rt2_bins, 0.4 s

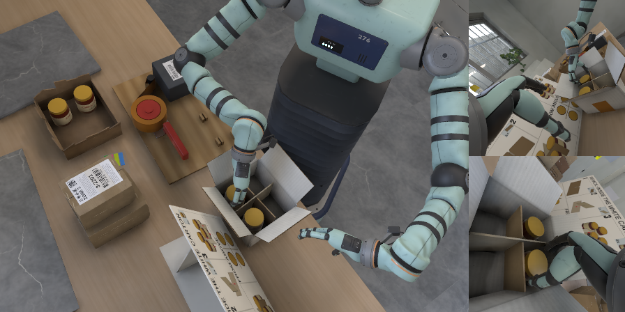R 508 -97 100, 5 -12 -99, 92 39 0, 59, tips 13 4 105, 18 74 105, 4 77 105. L 594 150 237, 4 -42 -91, -10 90 -42, 81, tips 13 10 103, 18 -89 104, 3 -89 105. Base. Camera 1031 51 1282, -46 -15 -88, -45 89 8

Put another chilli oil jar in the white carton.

0 126 121 194 128 128 122 74 128 128 128 128 128 128 128 125 128 128 128 128 128 128 128 0 128 128 128 128 128 128 128 128 128 128 128 128
